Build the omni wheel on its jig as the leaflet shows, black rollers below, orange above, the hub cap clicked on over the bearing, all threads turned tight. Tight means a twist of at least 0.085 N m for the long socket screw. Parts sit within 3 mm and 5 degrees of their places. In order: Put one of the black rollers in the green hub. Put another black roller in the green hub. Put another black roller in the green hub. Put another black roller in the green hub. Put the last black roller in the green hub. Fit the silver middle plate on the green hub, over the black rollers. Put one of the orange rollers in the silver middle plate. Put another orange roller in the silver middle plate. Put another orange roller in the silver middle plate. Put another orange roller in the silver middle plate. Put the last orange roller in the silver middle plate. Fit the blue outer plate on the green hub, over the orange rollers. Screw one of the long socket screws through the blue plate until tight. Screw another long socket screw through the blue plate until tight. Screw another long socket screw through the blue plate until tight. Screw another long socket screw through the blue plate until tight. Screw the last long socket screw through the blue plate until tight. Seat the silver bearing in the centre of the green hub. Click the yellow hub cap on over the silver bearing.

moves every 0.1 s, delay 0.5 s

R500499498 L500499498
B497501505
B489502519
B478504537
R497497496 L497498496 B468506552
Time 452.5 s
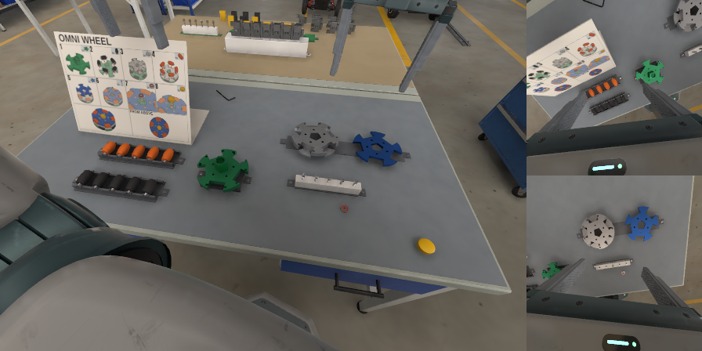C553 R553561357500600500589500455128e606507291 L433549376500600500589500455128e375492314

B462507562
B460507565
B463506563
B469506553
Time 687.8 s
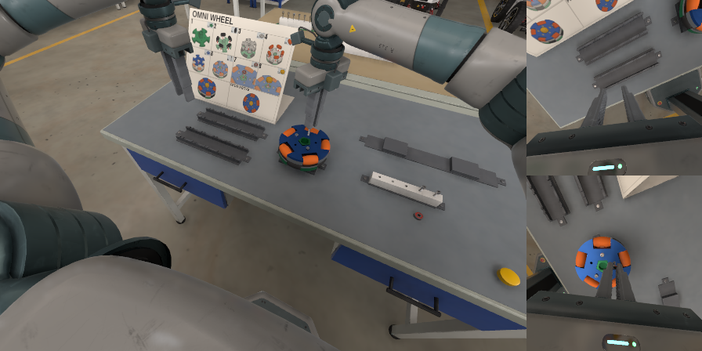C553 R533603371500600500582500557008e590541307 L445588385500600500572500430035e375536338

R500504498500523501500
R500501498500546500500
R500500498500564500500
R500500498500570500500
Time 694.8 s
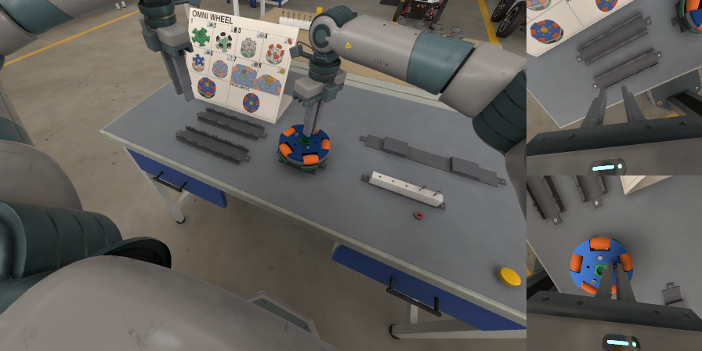C553 R533610371500600500582500558008e590544308 L445588385500600500572500430035e375536338

R500498498500566500500
R500498498500571500500
R500498498500572500500
R500498498500572500500e497494500
R500498498500572500500
R500498498500572500500
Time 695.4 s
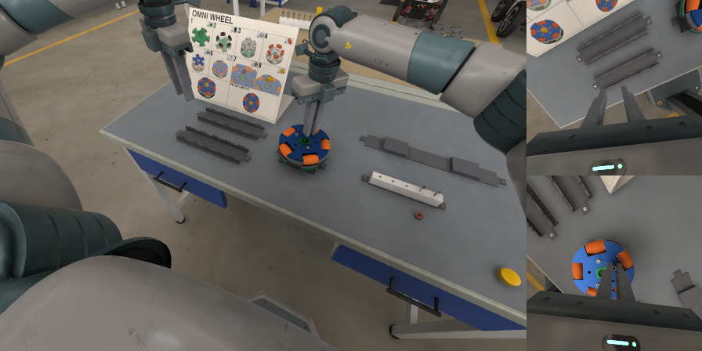C553 R533610371500600500596500529008e590544307 L445588385500600500572500430035e375536338

R500498498500572500500
R501498498501572500500
R501498498501572500500
R501498497501572500500
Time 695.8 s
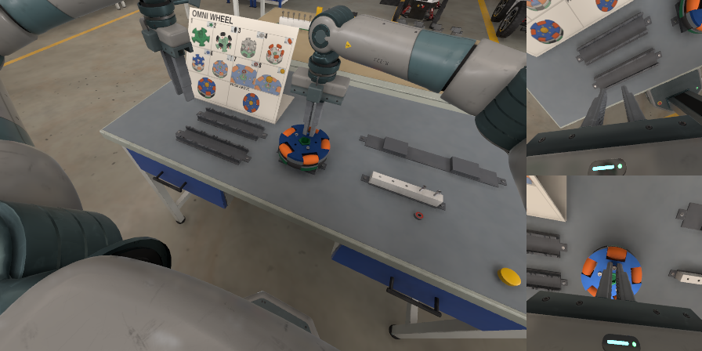C553 R533610371500600500585500447008e590542307 L445588385500600500572500430035e375536338

R501498498500572501500
R501498498500573501500
R501498498500573501500
R500498497500572500500
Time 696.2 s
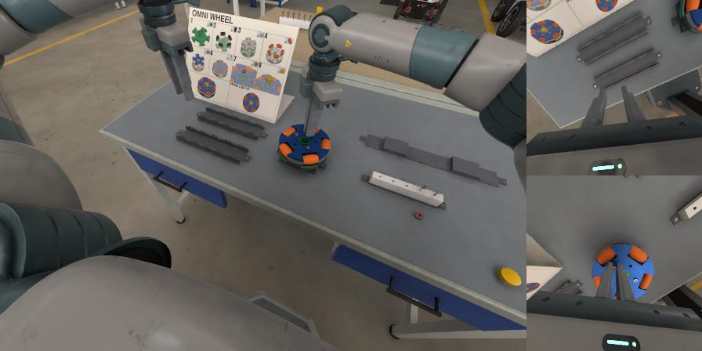C553 R533610371500600500516500401008e590540307 L445588385500600500572500430035e375536338

R500498497500572500500
R500498497500572500500
R500498497500572500500
R500498497500572500500
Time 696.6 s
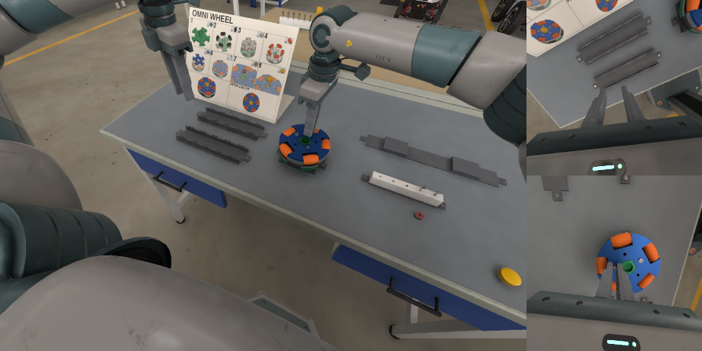C553 R533610371500600500436500423008e590539307 L445588385500600500572500430035e375536338

R500498497500572500500
R500498498499572501500
R500498498499572501500
R500498498500572501500
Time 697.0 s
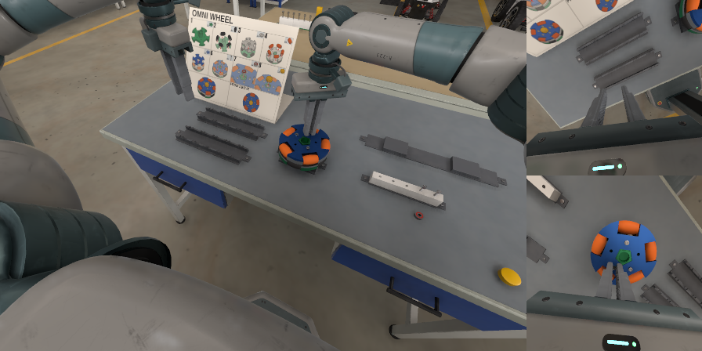C553 R533610371500600501400500498009e590537307 L445588385500600500572500430035e375536338

R500497497500572500500
R500497497500572500500
R500497498500572500500
R500497498500556500500
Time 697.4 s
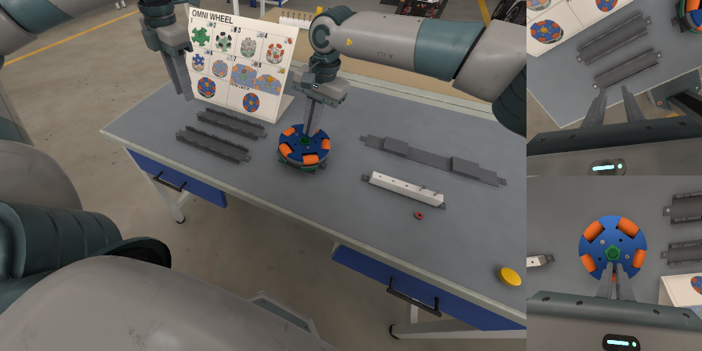C553 R533610371500600500433500574009e590535307 L445588385500600500572500430035e375536338

R500497498500532500510
R500497498500496500508
R501498498500463500500
R501500498499440500500
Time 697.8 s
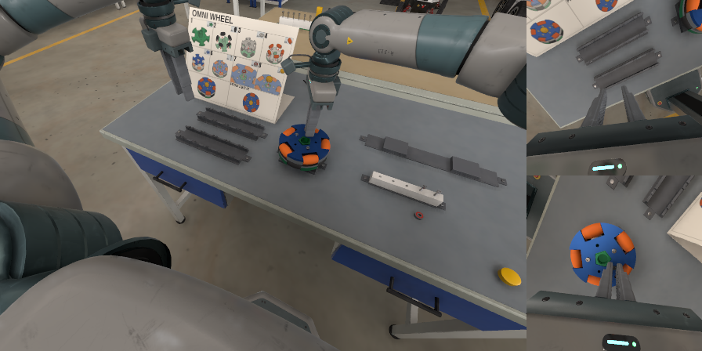C553 R533610371500600501512499599009e589533306 L445588385500600500572500430035e375536338

R501500499500431500500
R501500499500429500500
R501499499500430500500
R500499498500430500500
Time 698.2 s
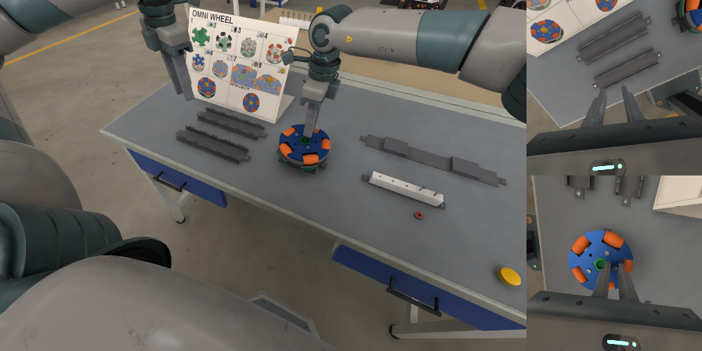C553 R533610371500600501540499591017e589531307 L445588385500600500572500430035e375536338

R500499499500430500500
R500499499501430500500
R501499499501430500500
R501499498501430500500
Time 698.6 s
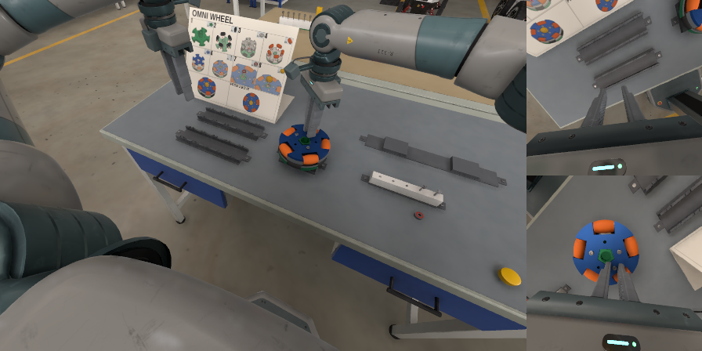C553 R533610371500600500463500593017e589534307 L445588385500600500572500430035e375536338

R500499498500429500500
R500499498500429500500
R500499499500430500500
R500499499500430500500
